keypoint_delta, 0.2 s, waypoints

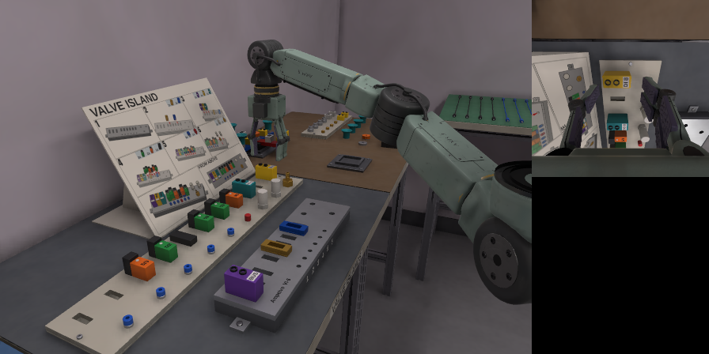R -2 334 993, 0 100 -1, 89 0 -46, 68. Base. Camera 425, -1 38 93, 100 2 0

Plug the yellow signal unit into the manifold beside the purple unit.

R499509509500500502500501503 B500500500
